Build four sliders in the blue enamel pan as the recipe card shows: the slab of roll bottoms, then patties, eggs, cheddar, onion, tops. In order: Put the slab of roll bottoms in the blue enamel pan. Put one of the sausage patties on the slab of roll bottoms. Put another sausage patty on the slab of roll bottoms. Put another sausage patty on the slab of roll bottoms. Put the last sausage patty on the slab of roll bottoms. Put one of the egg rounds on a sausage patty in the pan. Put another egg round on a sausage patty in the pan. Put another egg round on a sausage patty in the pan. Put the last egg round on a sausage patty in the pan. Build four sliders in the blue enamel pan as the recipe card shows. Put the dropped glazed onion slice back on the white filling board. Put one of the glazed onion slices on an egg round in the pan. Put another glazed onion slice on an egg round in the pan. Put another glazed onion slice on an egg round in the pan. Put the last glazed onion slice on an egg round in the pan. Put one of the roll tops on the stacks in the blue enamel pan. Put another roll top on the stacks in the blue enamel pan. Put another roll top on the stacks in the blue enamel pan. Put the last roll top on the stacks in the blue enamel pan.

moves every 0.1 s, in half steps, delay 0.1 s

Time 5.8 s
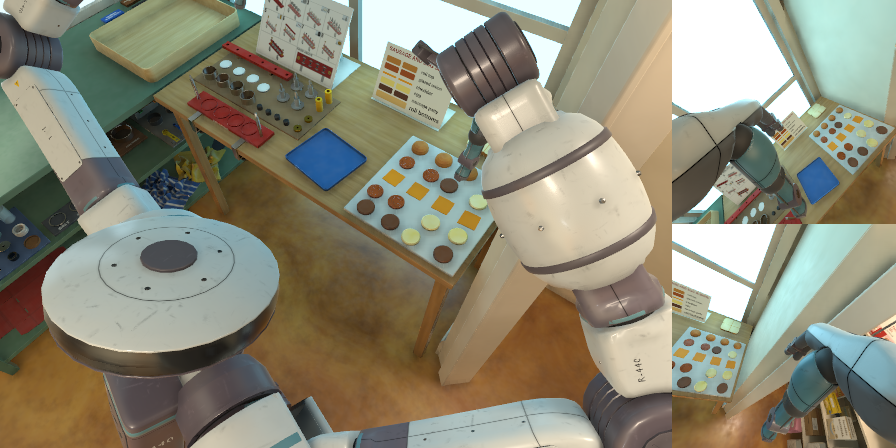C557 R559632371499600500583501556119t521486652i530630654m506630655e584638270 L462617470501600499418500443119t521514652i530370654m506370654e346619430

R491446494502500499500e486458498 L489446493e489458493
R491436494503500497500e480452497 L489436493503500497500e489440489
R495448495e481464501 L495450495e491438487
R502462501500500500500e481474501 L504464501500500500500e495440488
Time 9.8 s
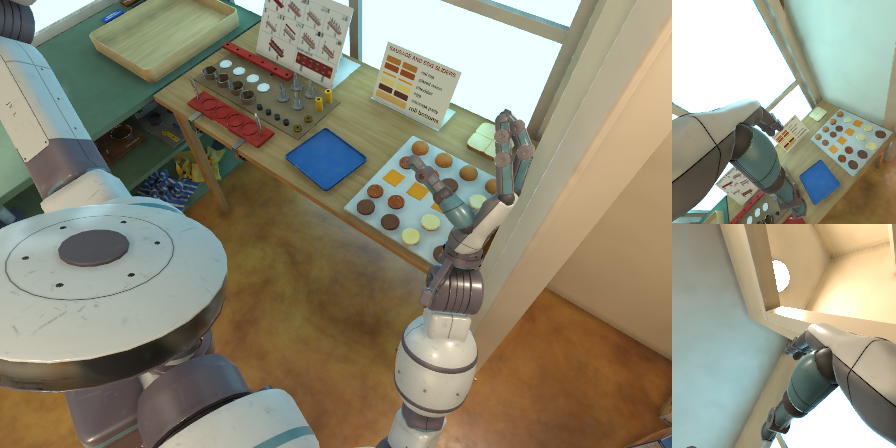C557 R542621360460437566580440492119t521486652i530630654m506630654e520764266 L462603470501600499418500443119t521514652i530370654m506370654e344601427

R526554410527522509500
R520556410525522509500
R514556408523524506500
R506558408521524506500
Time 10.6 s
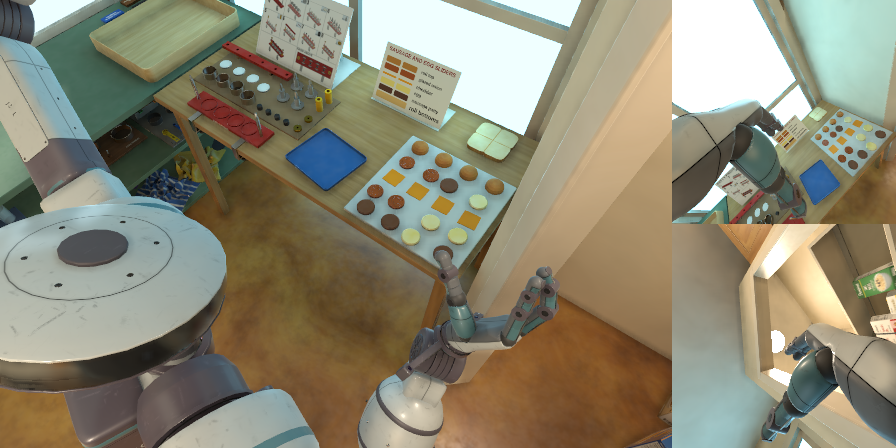C557 R550644320488415552574458447119t521486652i530630654m506630654e487776242 L463603470501600499418500443119t521514652i530370654m506370654e344601427

R473556412513526497500
R467556413511526497500
R461554413510526494500
R456552414510524492500
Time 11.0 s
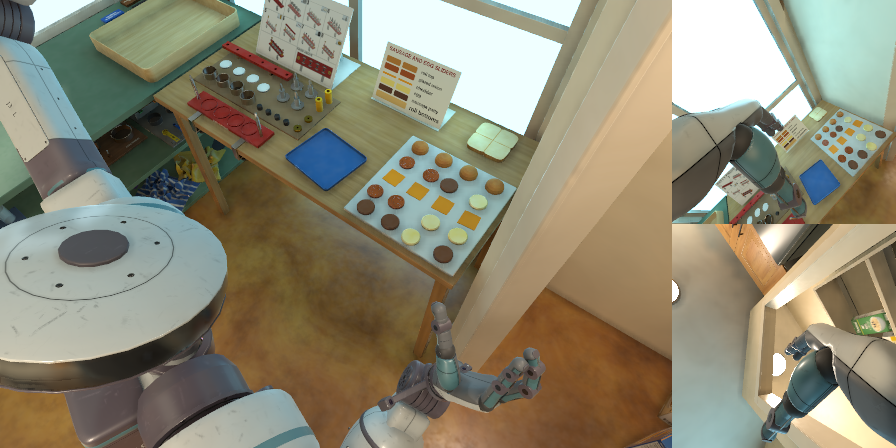C557 R545657300498411546561462431119t521486652i530630654m506630654e468776228 L463603470501600499418500443119t521514652i530370654m506370654e344601427

R452550417508524492500e427476431
R448546424504524491500e430472430
R448538432503522490500
R459528450504514493500
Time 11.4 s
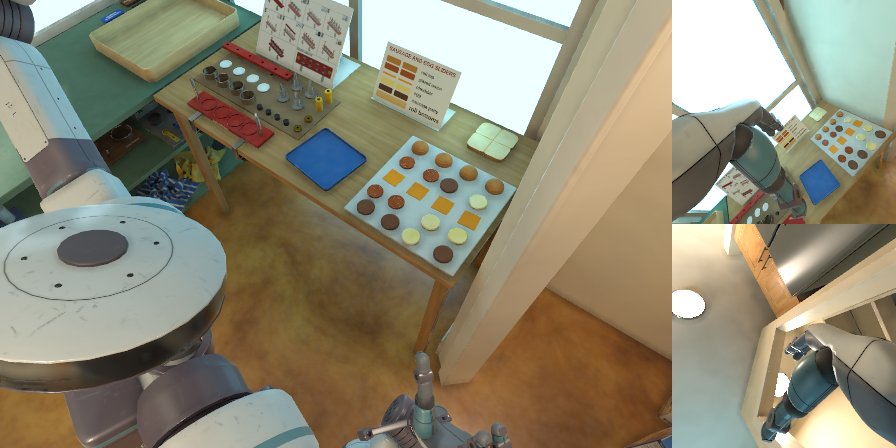C557 R535668282502410543545463419119t521486652i530630654m506630654e451771213 L463603470501600499418500443119t521514652i530370654m506370654e344601427

R473516468503508495500
R487508486501504496500
hold
hold
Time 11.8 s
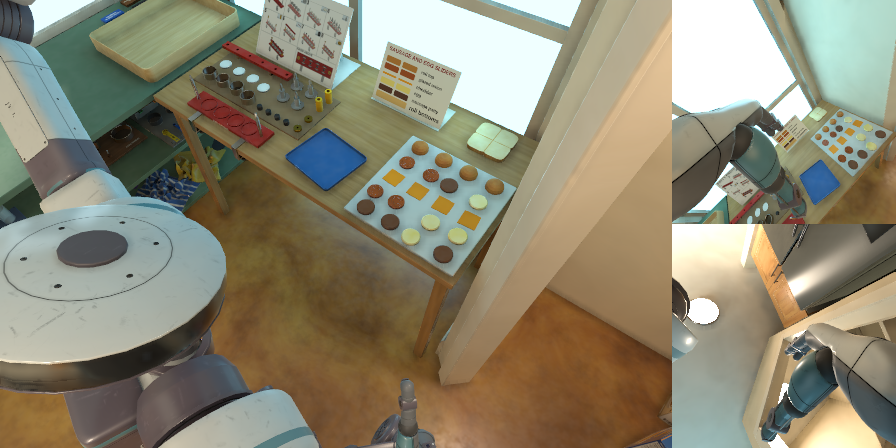C557 R528672274502409542538462415119t521486652i530630654m506630654e443767207 L462603470501600499418500443119t521514652i530370654m506370654e344601427

hold
B501500500
B505503501
B514507503
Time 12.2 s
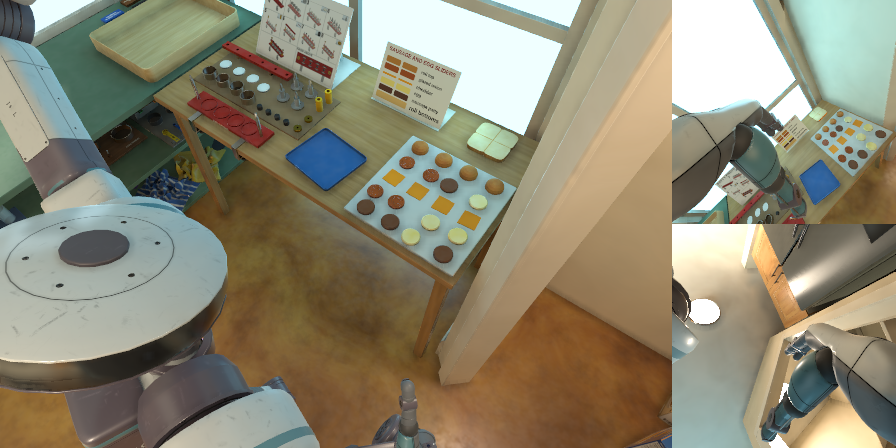C557 R528672274502409541537462415119t521486652i530630654m506630654e443767207 L463603470500600499418500443119t521514652i530370654m506370654e344601427

B524513504
R506502510500500500500 B533518506
B541522507
B547525509
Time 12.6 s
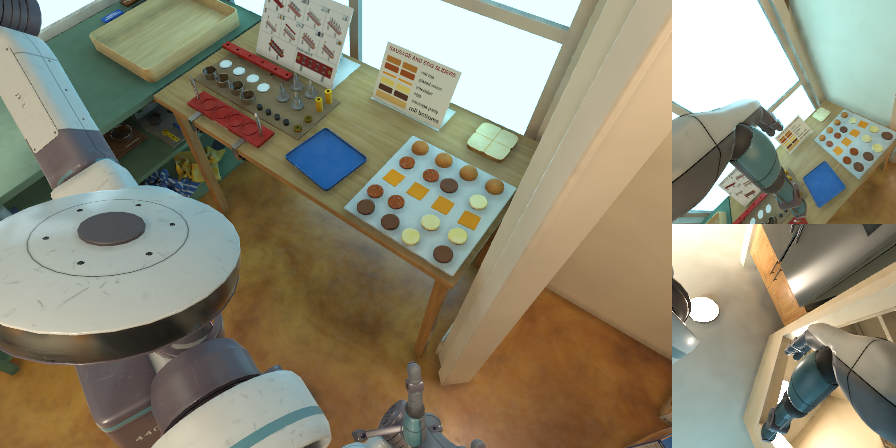C557 R533672283501409541538462416119t521486652i530630654m506630654e449767216 L465602478501600500418500442119t521514652i530370654m506370654e347601435

B553528510
B557530511
B559532511
B560532511
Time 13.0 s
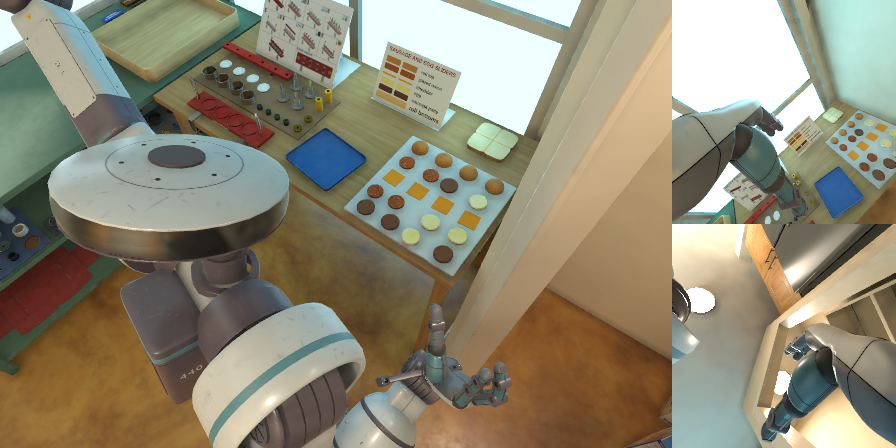C557 R545672309500409541541462417119t521486652i530630654m506630654e463767239 L471603502501600499420500440119t521514652i530370654m506370654e355601455

B560532511
B558531510
B554529510
B549526509
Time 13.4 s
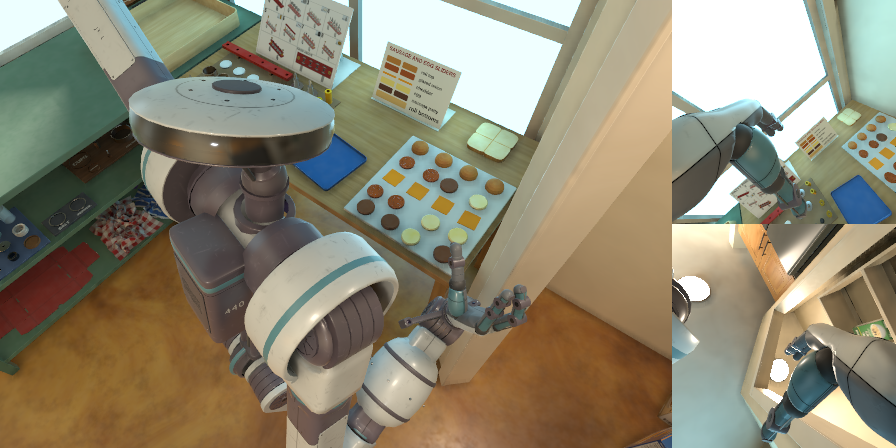C557 R558672340498409541543462418119t521486652i530630654m506630654e478767266 L478603531500600499422500437119t521514652i530370654m506370654e363601478

B543523508
B536519507
B527515505
B518510503
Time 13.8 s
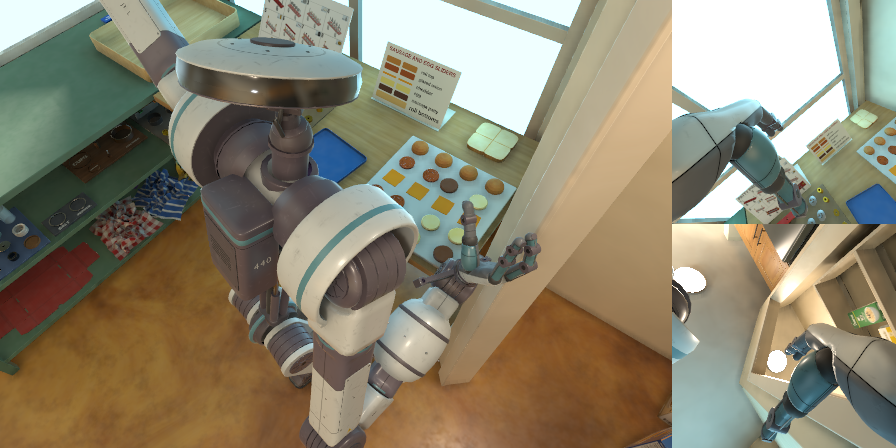C557 R567672362497409541545462419119t521486652i530630654m506630654e488767287 L482603551500600499424500435119t521514652i530370654m506370654e368601496

B509505501
hold
hold
hold
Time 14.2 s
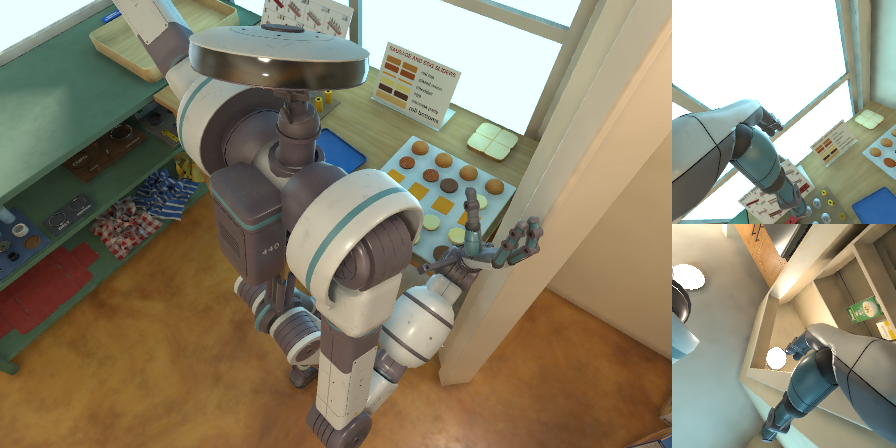C557 R569672368497409541546462420119t521486652i530630654m506630654e491768292 L483603557500600499424499435119t521514652i530370654m506370654e370601501

hold
hold
hold
hold
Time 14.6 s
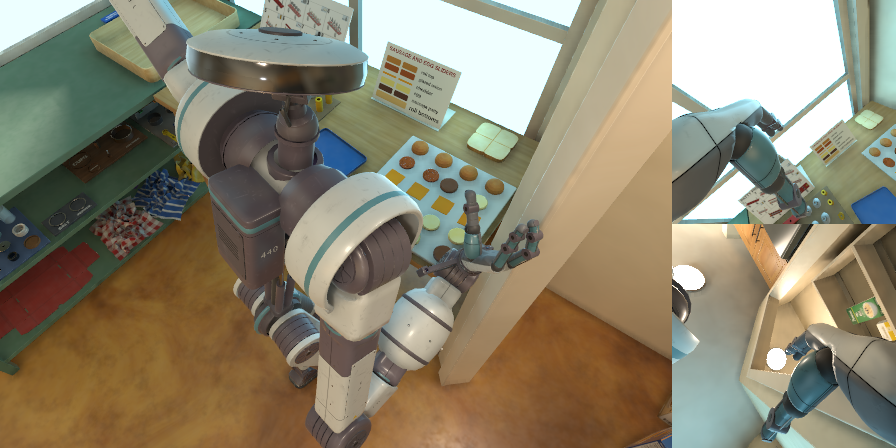C557 R568672368497409541546462420119t521486652i530630654m506630654e491767292 L483603556500600499424500435119t521514652i530370654m506370654e370601500

hold
hold
hold
hold
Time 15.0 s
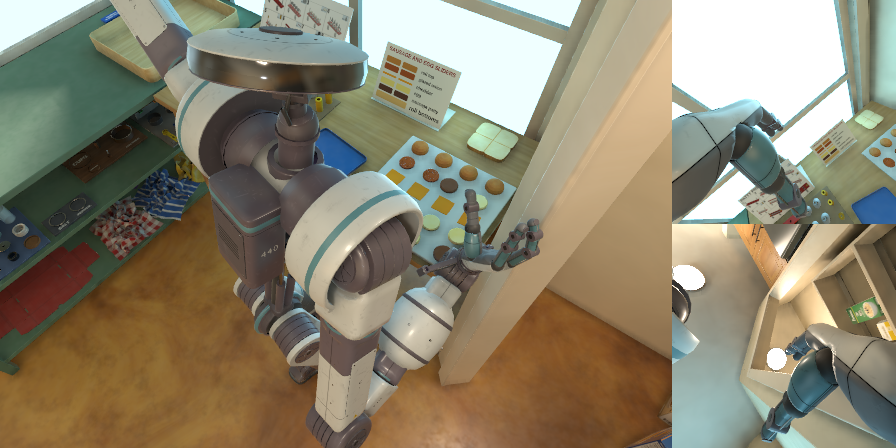C557 R568672367497409541546462419119t521486652i530630654m506630654e491767292 L483603556501600499424500435119t521514652i530370654m506370654e370601500

L497502503
L493500502498498499500
L489500501
L485502502499498498500
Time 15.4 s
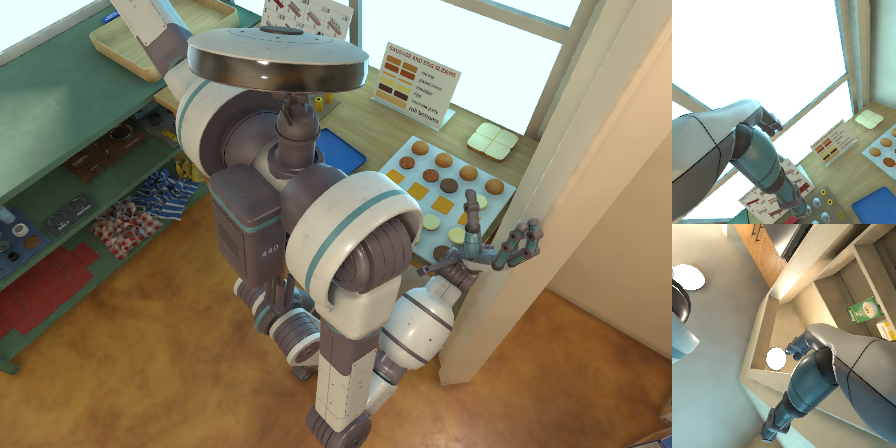C557 R568672368497409541546462420119t521486652i530630654m506630654e491767292 L482603556501600498424500434119t521514652i530370654m506370654e369601501

L481504503499496498500
L478504505496496499500
L474502505496494499500
L471504507497494497500
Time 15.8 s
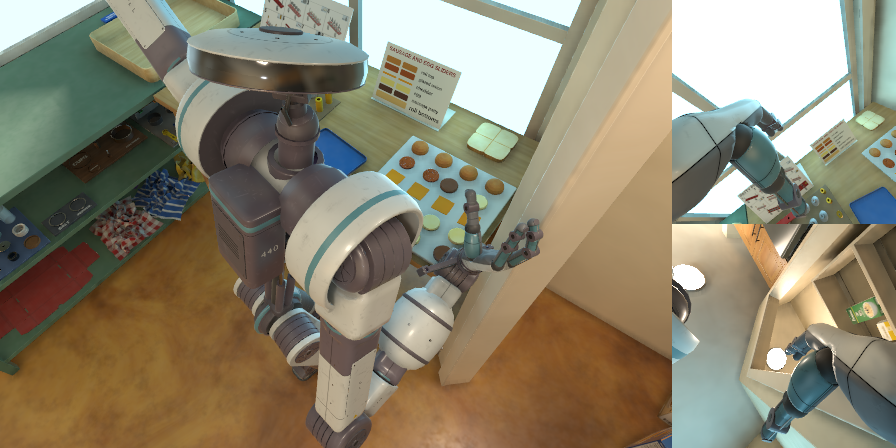C557 R568672367497409541546462420119t521486652i530630654m506630654e491767292 L479604556502600497426500433119t521514652i530370654m506370654e367604501

L469506506495494497500
L467508506495494497500
L465508507495494497500
L465510505493492496500e484528500
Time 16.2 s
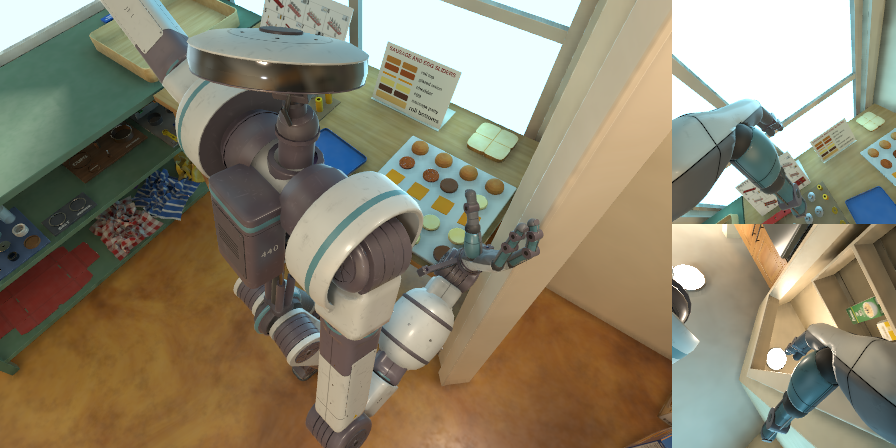C557 R568672367497409541546462420119t521486652i530630654m506630654e491767292 L472605558505600494429499430119t521514652i530370654m506370654e363611502

L465512505493492496500
L465514505493494496500
L465516505493494496500
L467518506490492497500
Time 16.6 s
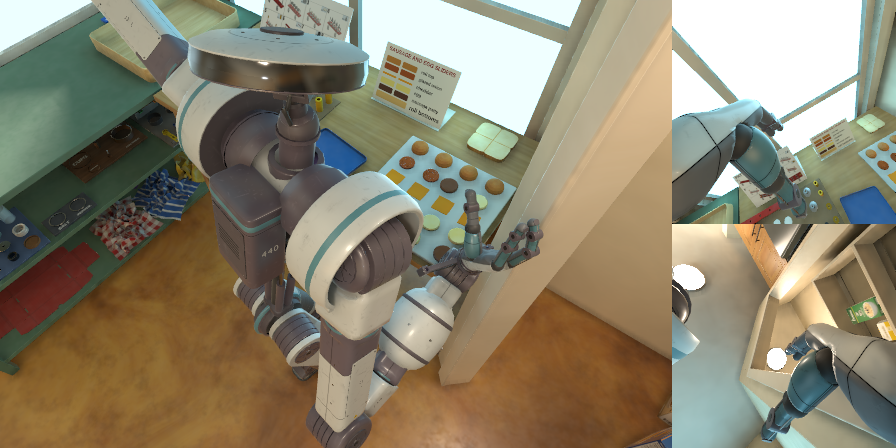C557 R568672367497409541546462420119t521486652i530630654m506630654e491768292 L465607558509599489433498426119t521514652i530370654m506370654e360619503

L469518506490492497500
L472518505490494497500e493542511
L475520502491496496500e495544511
L479522503491496496500
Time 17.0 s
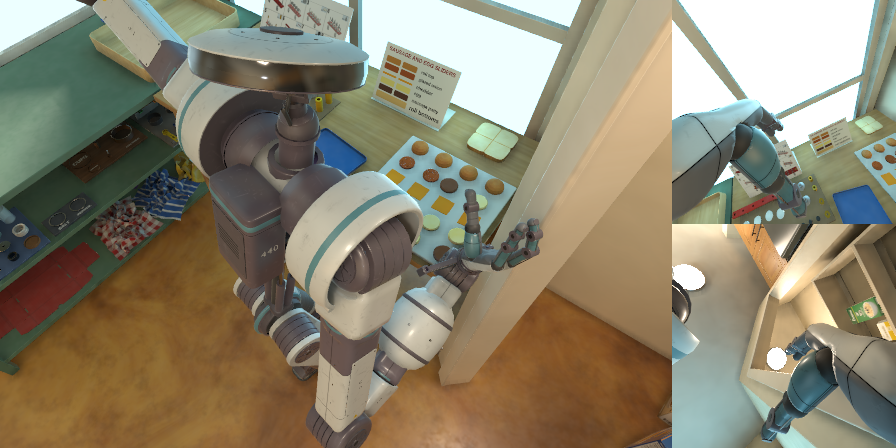C557 R568672368497409541546462420119t521486652i530630654m506630654e491767292 L459611559513598483436495423119t521514652i530370654m506370654e358629506

L484526504490496497500
L491524504490498497500
L501528502490500497500e513540520
L512534503490502497500e515544521
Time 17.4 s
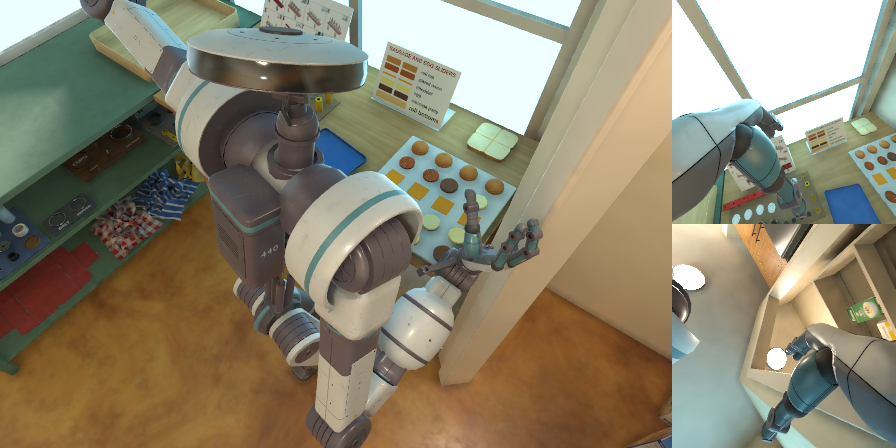C557 R568672367497409541546462420119t521486652i530630654m506630654e491767292 L456616559518596477438492422119t521514652i530370654m506370654e359641510

L524538502490508497500e522542525
L542544505493514496500e531542531
L566556507495520497500e536544534
L590566505497526495500e544542536
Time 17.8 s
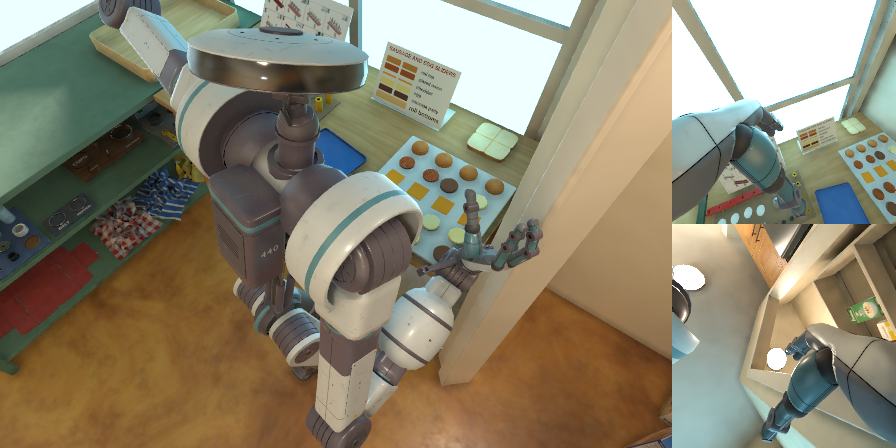C557 R568672367497409541546462420119t521486652i530630654m506630654e491768292 L461624560519593470434489426119t521514652i530370654m506370654e364651515

L610570500500532492500e550542536
L621580495502536492500e556540538
L622568485503536490500e553526533
L623568479503536488500e551520528
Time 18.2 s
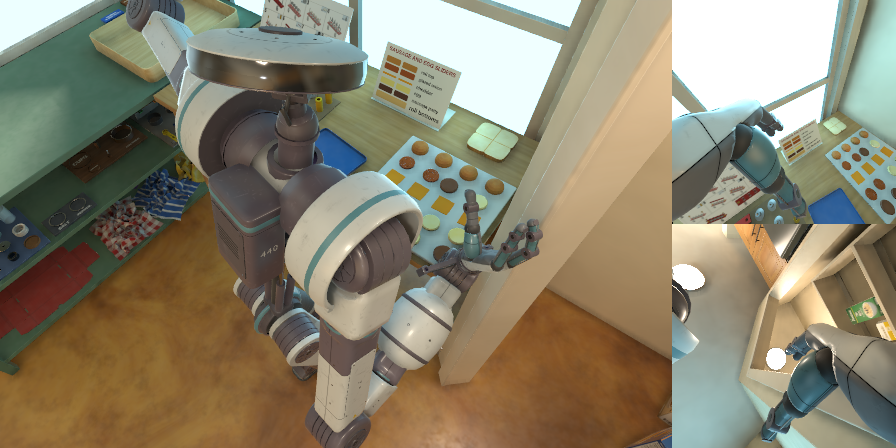C557 R568672368497409541546462419119t521486652i530630654m506630654e491767292 L483639560515593465418492443119t521514652i530370654m506370654e376660524

L622568470505534489500e554518529
L617564465505532489500e555512527
L616566460504532493500e557508525
L609558456506532493500e558500524
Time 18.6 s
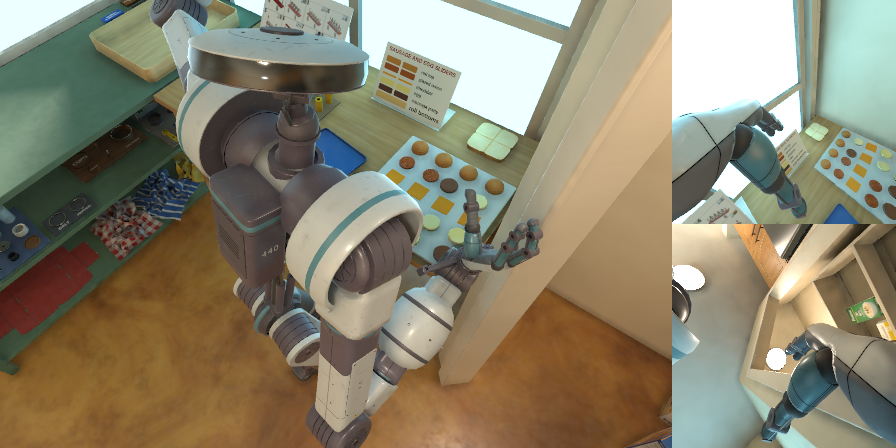C557 R568672367497409541546462419119t521486652i530630654m506630654e491768292 L512655553511593464405499469119t521514652i530370654m506370654e392664532

L603560455508530494500e556498521
L595564453509530496500e557496519
L585556452511528499500e558488517
L579556453511528499500e556484517
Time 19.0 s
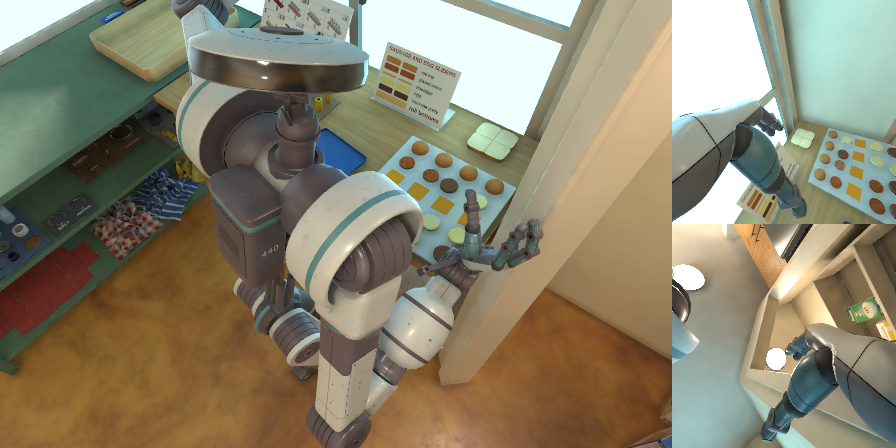C557 R568672368497409541546462419119t521486652i530630654m506630654e491767292 L531666544506594467401502489119t521514652i530370654m506370654e402664536

L574558453510526501500e558484515
L568552454510526501500e555480512
L561546456513524499500e551474509
L554552459512524501500e547474508
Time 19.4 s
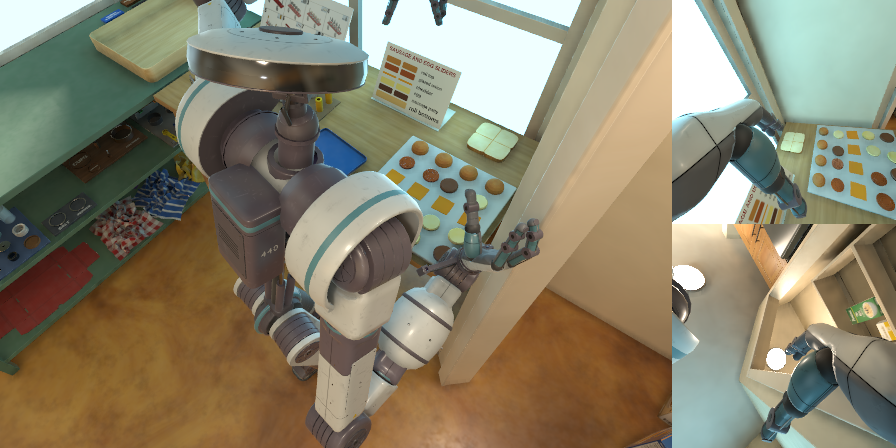C557 R568672368497409541546462419119t521486652i530630654m506630654e491767292 L549679533498597476401501513119t521514652i530370654m506370654e417658539

L548548461512522501500e545474508
L542542466512520501500e544470505
L537542470512520503500e543470503
L530538473512520503500e539468500
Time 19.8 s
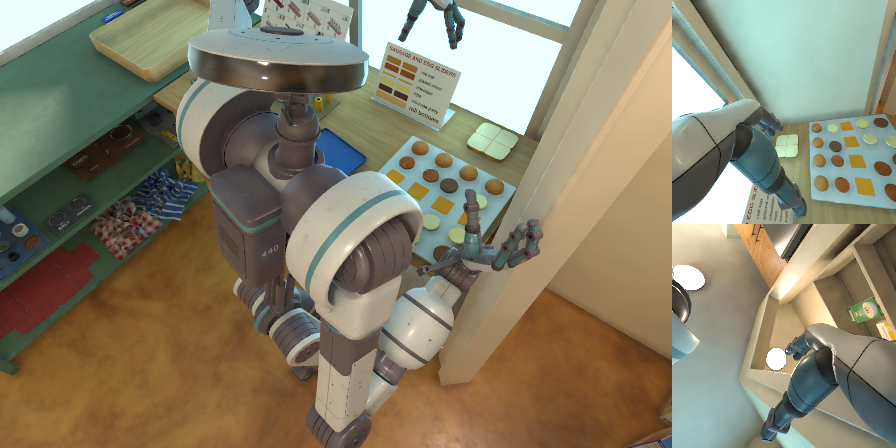C557 R568672367497409541546462419119t521486652i530630654m506630654e491768292 L557689526493599484404498527119t521514652i530370654m506370654e425654541

L527538476512518503500e537468500
L522536479512514503500e531472500
L519534482510514503500e529474499
L514528487510514503500e523474498
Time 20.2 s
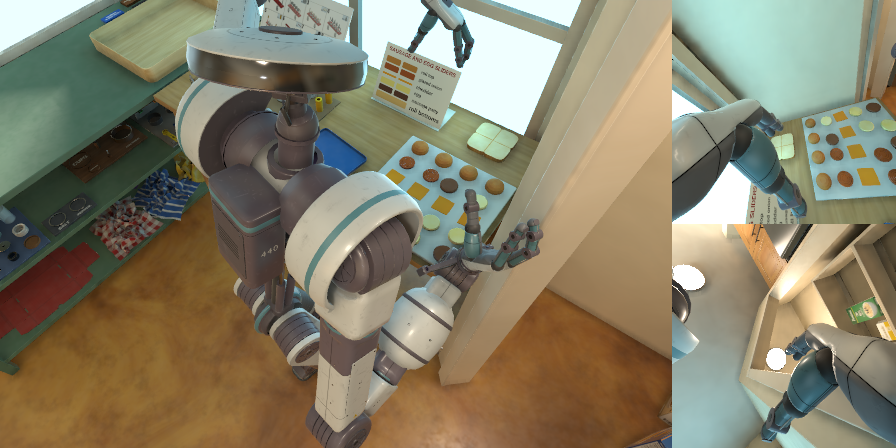C557 R568672367497409541546462419119t521486652i530630654m506630654e491767292 L563697521489599494408492539119t521514652i530370654m506370654e434648541

L513526491510512503500e524472496
L510526492510510503500e519476497
L508522494508510502500e518478496
L505518497506508502500e513480497
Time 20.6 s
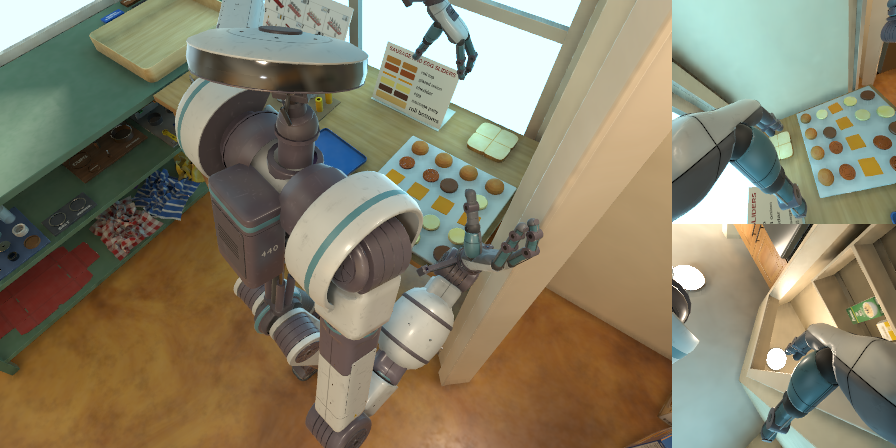C557 R568672368497409541546462419119t521486652i530630654m506630654e491767292 L566703520487599502412487547119t521514652i530370654m506370654e439642540

L504512499506506502500e511480497
L502514499506506502500e513486497
L502508499504504501500e507488498
L500506500504502501500e502492499
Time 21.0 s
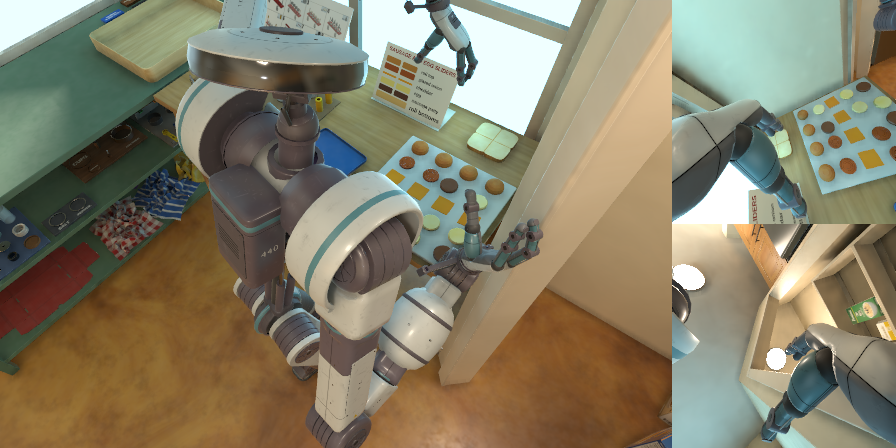C557 R568672367497409541546462419119t521486652i530630654m506630654e491767292 L567707519485599508416484551119t521514652i530370654m506370654e442637539

L500506500502502501500e504496499
hold
hold
hold
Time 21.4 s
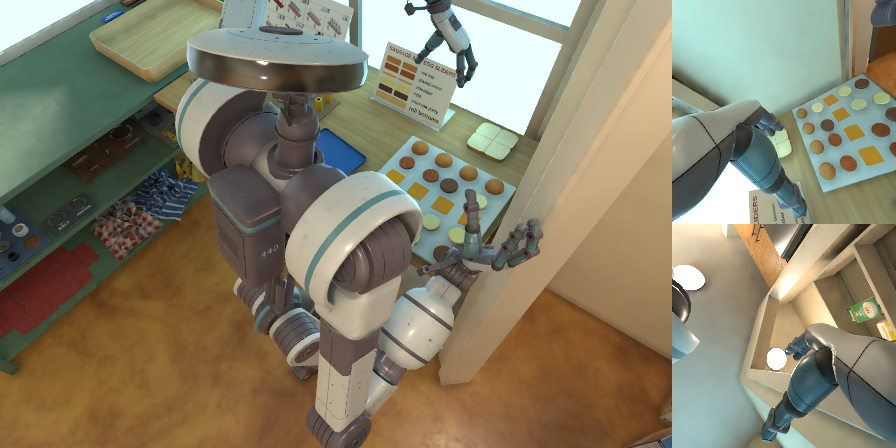C557 R568672367497409541546462419119t521486652i530630654m506630654e491767292 L567707519485599509416483552119t521514652i530370654m506370654e443637539

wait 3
Li501500500m501500500
Li503500500m502500500
Lm503500500
Li503499500
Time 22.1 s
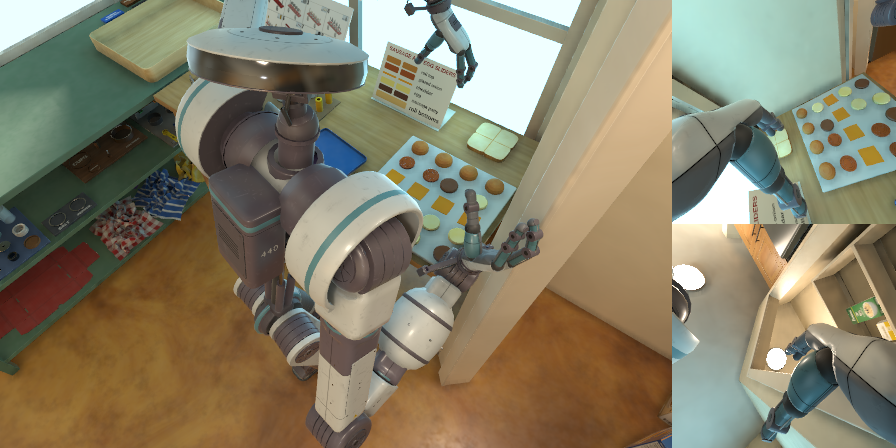C557 R568672367497409541546462420119t521486652i530630654m506630654e491767292 L567708519485599509416483552119t521514652i532371654m507370654e443637539

hold
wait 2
L502502501i500501500
L515510500
L530520497501502502500t500495501i500503501m500503500
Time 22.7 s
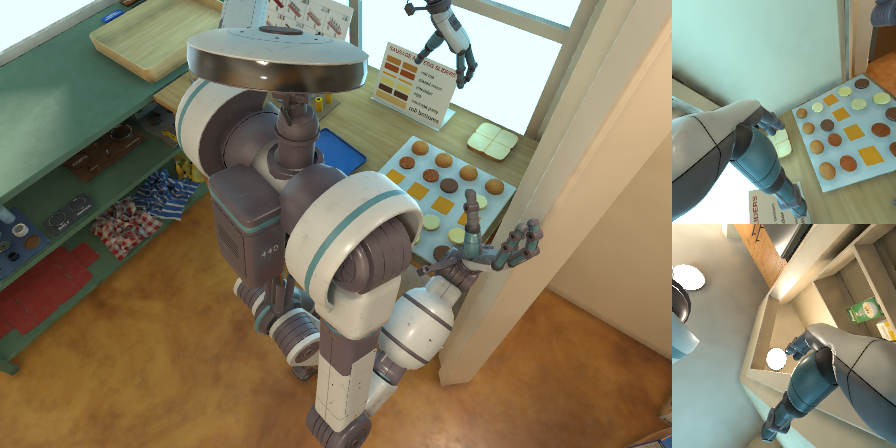C557 R568672367497409541546462420119t521486652i530630654m506630654e491767292 L567708519485599509416483552119t521514652i534370654m509370654e443637539

L551536495503504503500t500499500i500504501m500501500
L572548492503504503500t500497501i500507501m500504500
L583558491503504505500t500495501i500509500m500507500e596516488
L587560492503504503500t500491501i500510500m500510500e602518483
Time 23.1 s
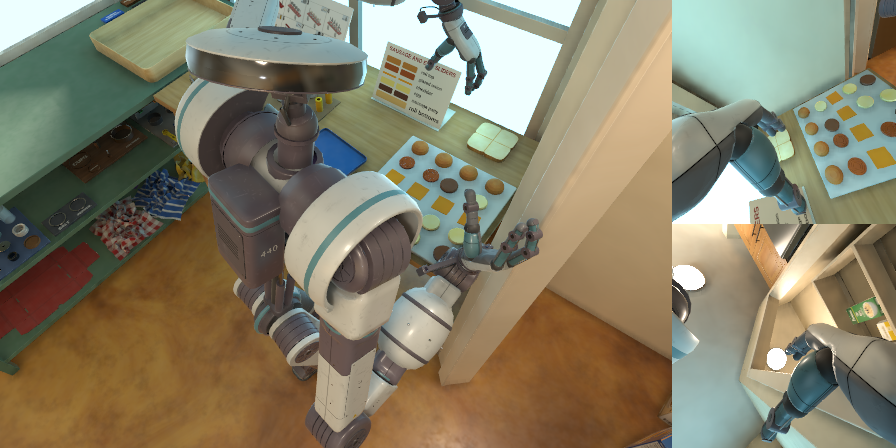C557 R568672368497409541546462419119t521486652i530630654m506630654e491767292 L577715519483598510418480553117t521511652i534376655m509372654e455640539

L589560492503504503500t500489500i500510500m500511500e601524477
L587560490503504503500t500490500i500510500m500511500
L587560490506504502500t500490500i500511500m500511500
L587566490506504502500t500490500i500511500m500511500
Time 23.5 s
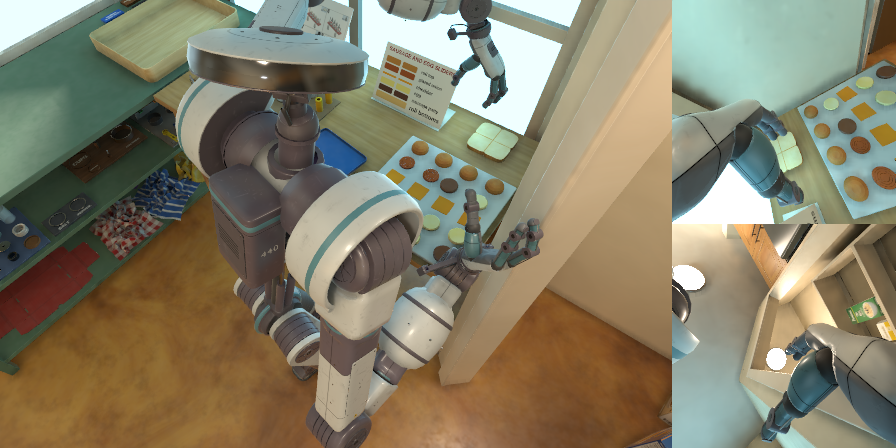C557 R568672368497409541546463419119t521486652i530630654m506630654e491767292 L595727517480597512420476555092t522499653i534389655m509385654e477645534

L589564492505504503500t500489500i500511500m500511500e601540456
L589564492503504503500t500490500i500511500m500511500e600542450
L587564492506504502500t500490500i500505500m500511500e598548443
L585566491506504502500t500490500i500505500m500510500e596554434
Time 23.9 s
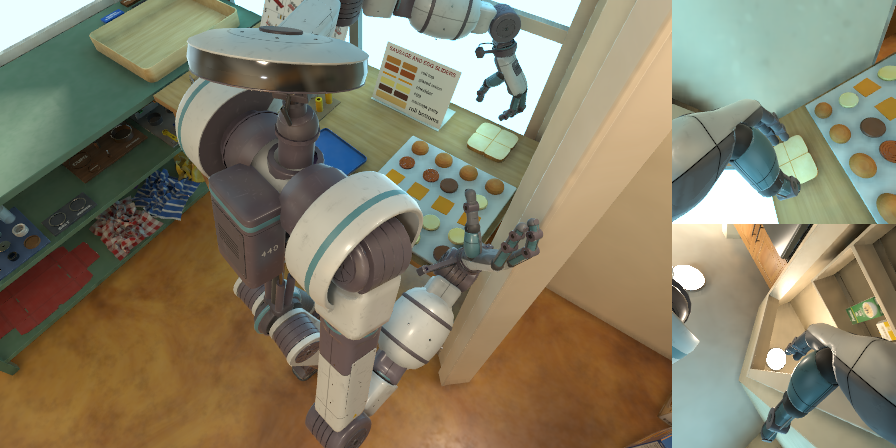C557 R568672368497409541546463419119t521486652i530630654m506630654e491768292 L614741515477596515423473557066t522487654i534402655m509399654e499654525

L583566493506506502500t500491500i500506500m500505500e597556424
L574572493505504503500t500497500m500505500e591562421
L551576495504502501500t500497500i500503500e564560436
L523576498i500502500m500501500e534552459
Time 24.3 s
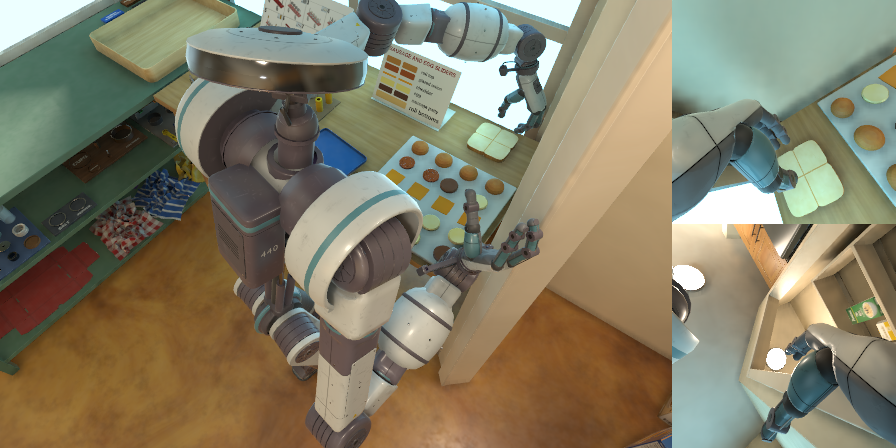C557 R568672368497409541546463419119t521486652i530630654m506630654e491767292 L631755514475595518425469559047t522477654i534410655m509408654e520667509

L505560503t500494499i500503499m500503499e514538477
L499544502t500498500i500500499m501500500e507528487
L500524500i500499500
hold
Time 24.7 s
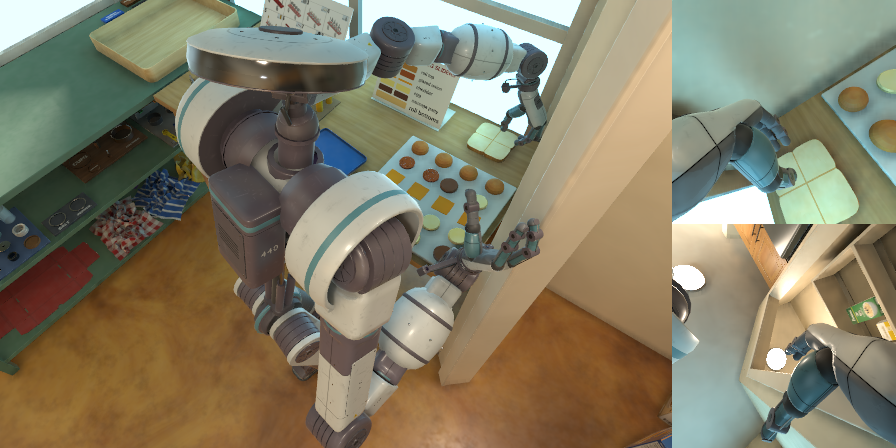C557 R568672368497409541546462420119t521486652i530630654m506630654e491767292 L634769513475595519426469559041t522473653i534412654m509411654e525676502

hold
hold
Lm499500500
hold
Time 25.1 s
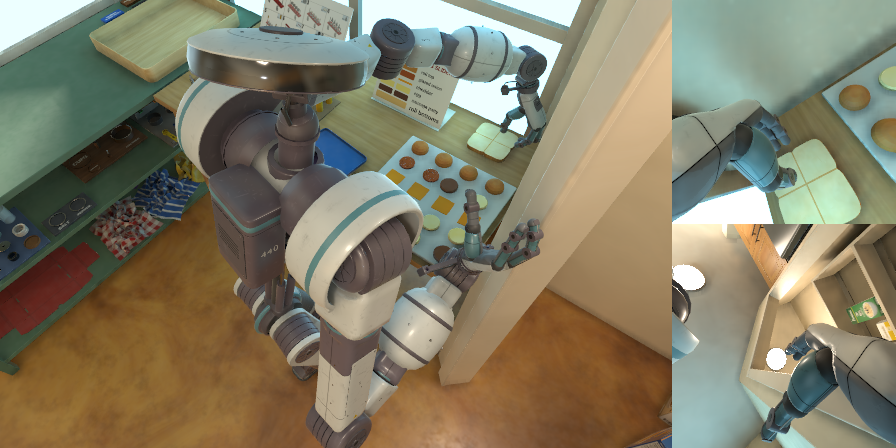C557 R568672367497409541546462420119t521486652i530630654m506630654e491767292 L634770513475595520425469559043t521474654i534410655m510410654e525677502

L500504500
L500516500501502502500
L501526498
L502532499
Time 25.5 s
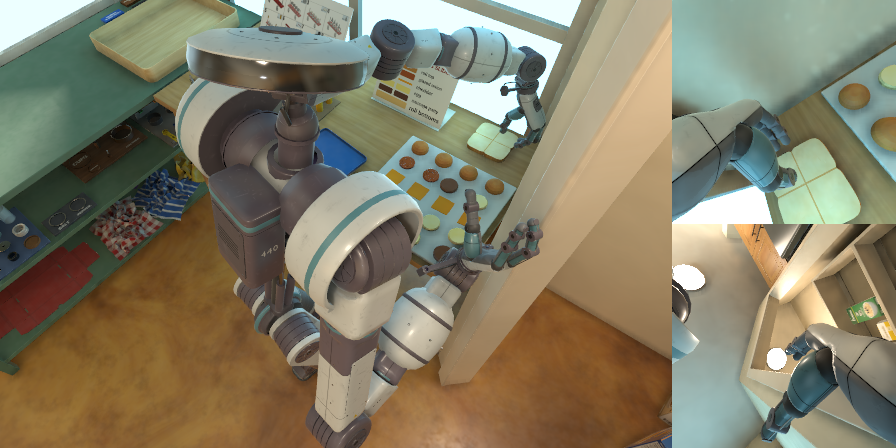C557 R568672368497409541546462420119t521486652i530630654m506630654e491767292 L634771514475595520426468559043t521474654i534410655m509410654e526678501

L502528499502500501500
L500524500
L500518500
hold
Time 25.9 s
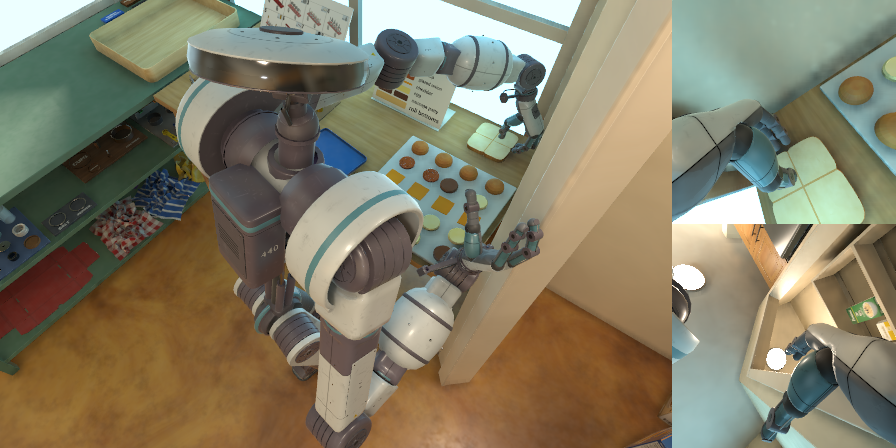C557 R568672367497409541546462419119t521486652i530630654m506630654e491767292 L634777513474594521426467559043t521474654i534410655m509410654e528683497

hold
hold
L498500499
hold
